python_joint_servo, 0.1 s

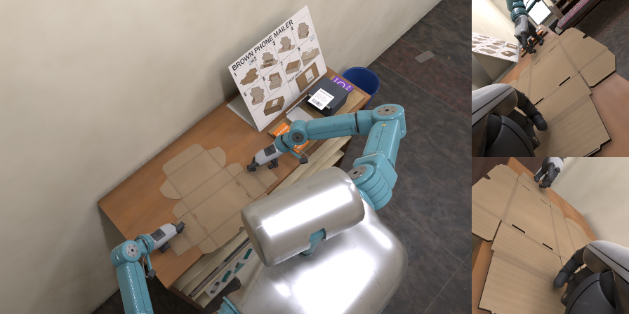R joints 43 69 -68 110 92 -29 -39, 407 -232 1, 8 14 -99, 47 87 16, 29, tips 18 16 107, 16 77 108, 6 43 74. L joints 28 36 -28 95 82 -75 -63, 434 169 1, 2 -16 -99, -8 98 -16, 28, tips 17 -17 107, 16 -77 108, 6 -44 74. Torso joints 333. Base. Camera -9 198 1223, 38 -29 -88, -69 -72 -6
right.servo_j([0.759, 1.203, -1.190, 1.924, 1.602, -0.502, -0.686])
right.gripper.move(0.029)
right.move_thumb(0.018, 0.016, 0.107)
right.move_index(0.016, 0.077, 0.108)
right.move_middle(0.006, 0.043, 0.074)
left.servo_j([0.494, 0.625, -0.482, 1.651, 1.428, -1.305, -1.092])
left.gripper.move(0.028)
left.move_thumb(0.017, -0.017, 0.107)
left.move_index(0.016, -0.077, 0.108)
left.move_middle(0.006, -0.044, 0.074)
torso.move(0.333)
base.move(0.000, 0.000, 0.000)

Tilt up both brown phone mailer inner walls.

right.servo_j([0.772, 1.137, -1.177, 1.881, 1.702, -0.580, -0.851])
right.gripper.move(0.026)
right.move_thumb(0.021, 0.019, 0.106)
right.move_middle(0.006, 0.043, 0.075)
left.servo_j([0.415, 0.678, -0.441, 1.728, 1.442, -1.269, -1.063])
left.gripper.move(0.024)
left.move_thumb(0.017, -0.020, 0.105)
